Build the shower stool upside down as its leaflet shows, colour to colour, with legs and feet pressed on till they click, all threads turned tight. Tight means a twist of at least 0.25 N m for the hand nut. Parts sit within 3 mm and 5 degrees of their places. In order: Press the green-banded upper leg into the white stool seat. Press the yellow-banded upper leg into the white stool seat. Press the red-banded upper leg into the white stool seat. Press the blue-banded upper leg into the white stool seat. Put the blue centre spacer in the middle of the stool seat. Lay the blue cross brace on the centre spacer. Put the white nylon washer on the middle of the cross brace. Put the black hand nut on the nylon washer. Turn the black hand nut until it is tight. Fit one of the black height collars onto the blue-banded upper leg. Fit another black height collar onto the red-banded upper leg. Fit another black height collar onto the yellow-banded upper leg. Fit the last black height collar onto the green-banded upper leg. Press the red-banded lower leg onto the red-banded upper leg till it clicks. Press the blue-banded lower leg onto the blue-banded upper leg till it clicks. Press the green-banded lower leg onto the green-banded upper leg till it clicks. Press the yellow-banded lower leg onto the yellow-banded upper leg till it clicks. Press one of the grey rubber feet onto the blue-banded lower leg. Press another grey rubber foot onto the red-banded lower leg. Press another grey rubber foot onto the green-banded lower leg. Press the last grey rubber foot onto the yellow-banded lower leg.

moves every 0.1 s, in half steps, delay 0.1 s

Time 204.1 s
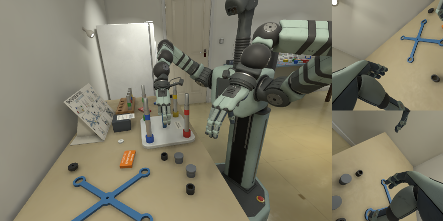C523 R500572396499600496503496400064t512501604i520578605m505577605r491533555e501511495 L540559349500600500582500557081t513510603i518411604m503411605r489410602e625509358

R501498502 B538563524
B537561523
B535558522
B533556521
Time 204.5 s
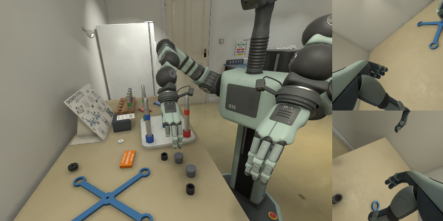C523 R507572358499600497509497401064t512501604i520578605m505577605r491533555e502511457 L550559314500600501578500563081t513510603i518411604m503411605r489410602e634509329

B530550519
B528546517
B525541515
B522535513
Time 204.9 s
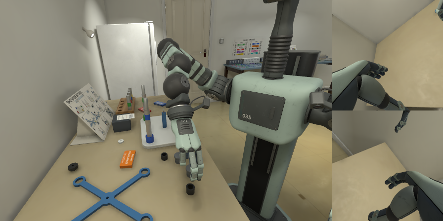C523 R515572329499600497515497401064t512501604i520578605m505577605r491533555e504511426 L560559287499600501574500567081t513510603i518411604m503411605r489410602e644509306

B518528511
B513521508
B509515506
B505508503
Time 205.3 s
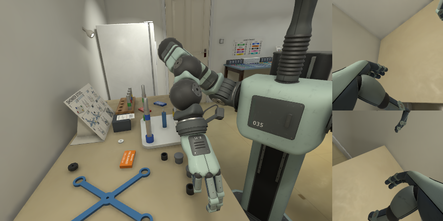C523 R519572313499600497518497402064t512501604i520578605m505577605r491533555e506511409 L566559273499600501572500569081t513510603i518411604m503411605r489410602e650509293

hold
hold
hold
hold
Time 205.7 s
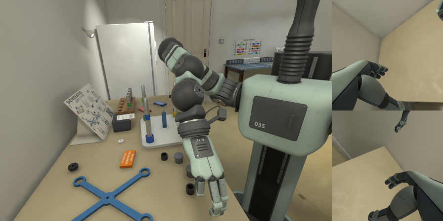C523 R520572312499600496518496402064t512501604i520578605m505577605r491533555e507511406 L566559272500600500572500569081t513510603i518411604m503411605r489410602e651509290

hold
hold
hold
hold
R479510516
